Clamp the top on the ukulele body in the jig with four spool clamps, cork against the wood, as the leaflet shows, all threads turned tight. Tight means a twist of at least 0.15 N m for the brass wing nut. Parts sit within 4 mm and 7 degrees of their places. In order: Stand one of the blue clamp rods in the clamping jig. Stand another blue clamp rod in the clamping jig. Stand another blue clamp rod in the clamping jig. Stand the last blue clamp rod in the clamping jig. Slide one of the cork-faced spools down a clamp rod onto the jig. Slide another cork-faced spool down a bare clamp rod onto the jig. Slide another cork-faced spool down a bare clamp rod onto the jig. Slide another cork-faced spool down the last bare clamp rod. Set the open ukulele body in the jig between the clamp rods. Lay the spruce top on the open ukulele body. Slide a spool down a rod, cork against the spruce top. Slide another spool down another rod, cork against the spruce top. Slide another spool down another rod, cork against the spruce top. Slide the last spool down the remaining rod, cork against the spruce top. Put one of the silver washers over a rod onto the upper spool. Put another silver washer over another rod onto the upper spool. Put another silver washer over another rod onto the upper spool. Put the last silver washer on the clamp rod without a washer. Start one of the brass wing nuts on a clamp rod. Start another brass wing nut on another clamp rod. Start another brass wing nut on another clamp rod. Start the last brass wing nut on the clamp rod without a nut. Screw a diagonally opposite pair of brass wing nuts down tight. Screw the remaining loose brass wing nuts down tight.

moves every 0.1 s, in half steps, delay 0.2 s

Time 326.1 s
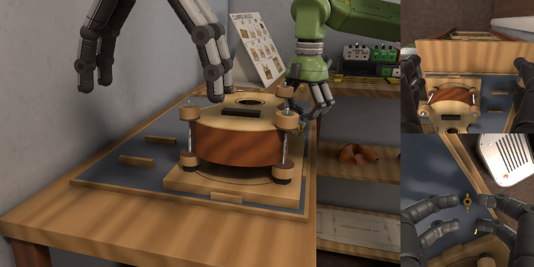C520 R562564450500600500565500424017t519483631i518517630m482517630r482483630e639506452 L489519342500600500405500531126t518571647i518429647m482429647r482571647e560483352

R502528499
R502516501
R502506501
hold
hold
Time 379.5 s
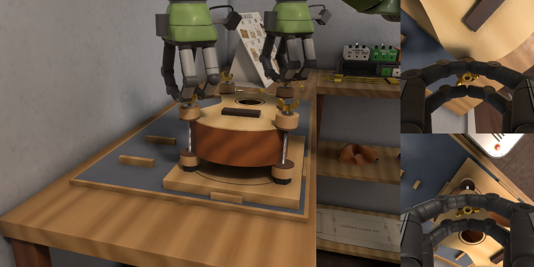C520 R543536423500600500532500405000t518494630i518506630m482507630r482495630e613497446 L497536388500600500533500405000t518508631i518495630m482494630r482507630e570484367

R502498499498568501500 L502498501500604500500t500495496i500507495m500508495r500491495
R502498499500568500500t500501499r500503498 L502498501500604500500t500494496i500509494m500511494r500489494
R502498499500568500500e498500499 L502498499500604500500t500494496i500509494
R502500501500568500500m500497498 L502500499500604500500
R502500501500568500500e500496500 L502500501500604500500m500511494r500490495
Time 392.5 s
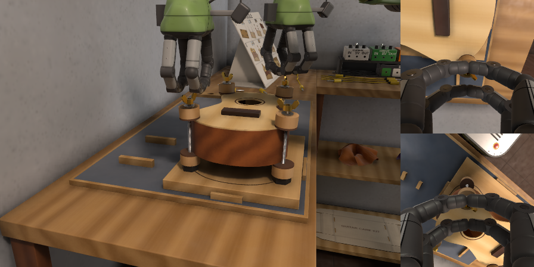C520 R543533423500600500544500410000t518493630i518506630m482508630r482495630e613492447 L497533388500600500484500401000t518507630i518495630m482494631r482505631e569486367

R502498499501382502500 L502498501500382500500t500500499i500501499m500504497r500497498
R502498499501382502500 L502498501500382500500
R502500499500382500500e500492500 L502498501501382502500i500500499m500503497r500497498e502496499
R502500501500384500500e498504501 L502498499501382502500i500501499
R502500501500382500500 L502500499500382500500r500497498
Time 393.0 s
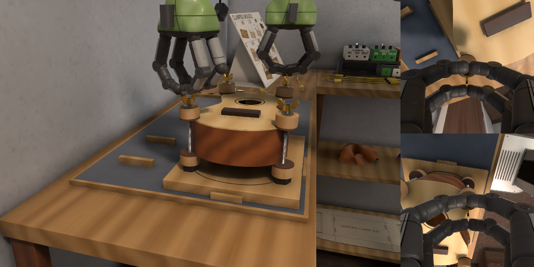C520 R543533423500600500600500496000t518493630i518506630m482508630r482495630e615486447 L497533388500600500580500439000t518508630i518495630m482494631r482506631e570480367

R502496499500382500500e500500500 L502498499500382500500
R502502499500390500500 L504502499500390500500m500503498
R502512499500428500500 L502512499501430502500
R502524501500480500500 L502524499500480500500r500498498
R502520501500544500500m500499499 L502520501500544500500
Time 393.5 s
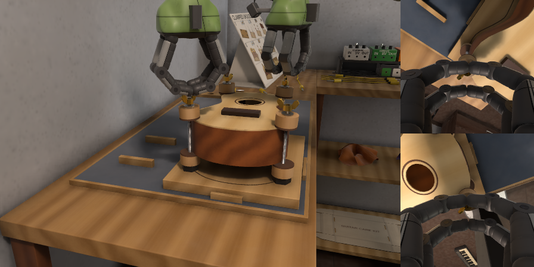C520 R543533423500600500556500583000t518493630i518506630m482508630r482495630e615486447 L497534388500600500593500536000t518508630i518494630m482494631r482506630e570476366

R502508499498592501500 L501506502500592500500
R502500499501614502500e498512501 L502498501500614500500
R502500501500618500500m500498499 L504498499500618500500t500497499i500504498m500505497r500495498
R502500501500618500500 L504498499500618500500t500495497i500507496m500509495r500491495
R502498499500618500500 L502498499500618500500t500494497i500509495m500511494r500489494
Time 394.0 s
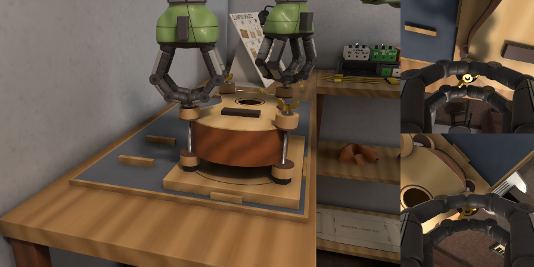C520 R543537423500600500593500536000t518493630i518506630m482508630r482495630e615490447 L496537388500600500597500477000t518508630i518494630m482494630r482506630e570480367

R502500499500618500500 L500498500500620500500i500509495
R502500499500620500500 L500498500500620500500t500494497m500511494
R502500499500618500500 L502498501500618500500
R502500499500618500500e496510499 L502500501500616500500r500489494
R502498501500618500500 L502500499500618500500m500511494
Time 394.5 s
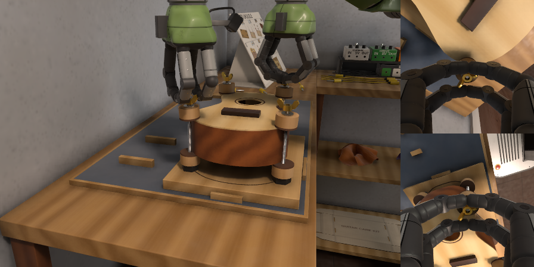C520 R543537423500600500576500435000t518493630i518506630m482508630r482495630e614495447 L496537388500600500525500403000t518507630i518495629m482494630r482505630e570484367

R502498501500618500500e498496501 L502498499500618500500i500509495m500512494
R502500499500618500500 L502500499500618500500
R502500499500618500500e498494501 L502500499500618500500e492526502
R502500499500618500500 L502500499500618500500m500512493
R502498501500602500500e498496501 L502498501498604501500r500488494
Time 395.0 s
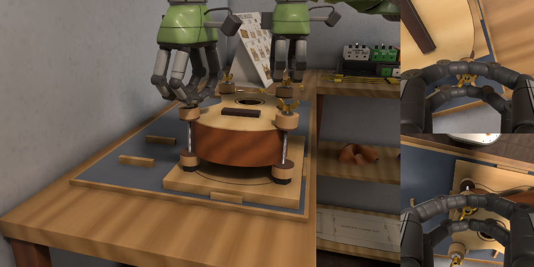C520 R543537423500600500480500402000t518493630i518506630m482508630r482495630e613497446 L497537388500600500427500431000t518506630i518495629m482495631r482505630e569489367

R502492499500524500500 L502492501498524501500
R502486499498436501500 L502484499500436500500
R502482499498390501500 L504480499500390500500
R502482501500382500500 L504482501500382500500
R502488501500384500500 L502488501500382500500e500482500
